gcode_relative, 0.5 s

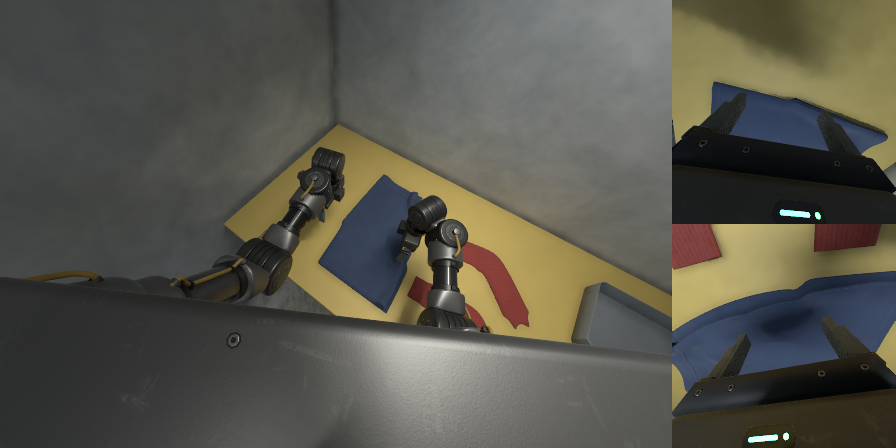R 480 -184 879, 2 4 -100, -96 29 -1, 100. L 566 77 934, 0 0 -100, 92 -39 0, 100. Base. Camera 116 7 1623, 49 5 -87, 11 -99 0

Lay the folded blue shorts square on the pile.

T1 G91 G1 X14.4 Y42.8 Z-0.4 A0.0 B0.1 C5.1 S100.3
T2 G91 G1 X-0.9 Y1.2 Z-0.1
M100 (base) 0.0 0.0 -5.0
